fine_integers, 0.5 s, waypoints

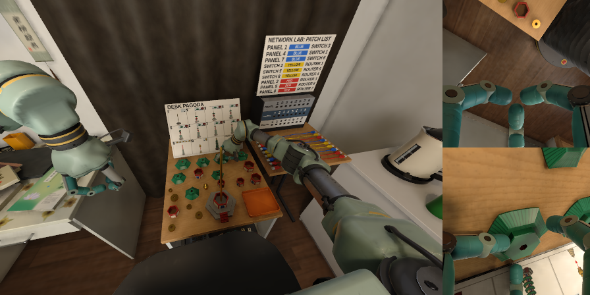R 685 -175 20, 23 37 -90, 48 76 43, 58, tips 0 -16 132, 41 24 147, -41 23 147. L 392 205 288, 0 0 -100, -50 -87 0, 11, tips 0 14 132, 12 -7 132, -12 -7 132. Base. Camera 108 -20 613, 73 -18 -66, -24 -97 0
68509,-17544,1979,8174,28371,6485,5771,0,-1647,13224,4085,2351,14687,-4071,2343,14684,39193,20520,28759,-30347,8115,31,1112,0,1357,13247,1190,-704,13234,-1152,-660,13199,0,0,0

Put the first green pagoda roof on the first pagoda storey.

68426,-17508,2032,8168,28346,6370,3753,0,-1703,13369,2636,1527,14698,-2622,1520,14695,39205,20513,28712,-30391,8122,-12,1096,0,1350,13252,1258,-655,13228,-1181,-666,13217,-24,17,2
